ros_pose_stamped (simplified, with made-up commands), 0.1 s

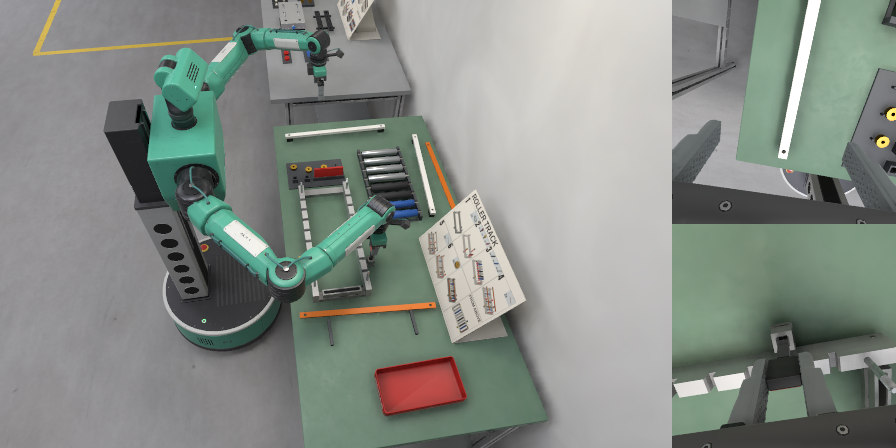R 623 -369 106, 0 0 -100, -4 -100 0, 27. L 548 358 245, 0 0 -100, 0 -100 0, 110. Base. Camera 305 -1172 1350, 13 59 -80, 98 -18 3
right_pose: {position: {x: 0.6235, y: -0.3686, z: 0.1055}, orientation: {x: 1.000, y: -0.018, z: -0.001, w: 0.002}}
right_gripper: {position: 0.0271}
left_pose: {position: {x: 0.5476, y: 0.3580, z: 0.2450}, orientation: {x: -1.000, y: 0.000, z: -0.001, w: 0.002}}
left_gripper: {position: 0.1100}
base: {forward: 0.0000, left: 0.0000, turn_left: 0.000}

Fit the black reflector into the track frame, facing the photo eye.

right_pose: {position: {x: 0.6237, y: -0.3678, z: 0.1025}, orientation: {x: 1.000, y: -0.014, z: 0.002, w: -0.001}}
right_gripper: {position: 0.0000}
left_pose: {position: {x: 0.5475, y: 0.3578, z: 0.2451}, orientation: {x: -1.000, y: 0.000, z: -0.001, w: 0.001}}
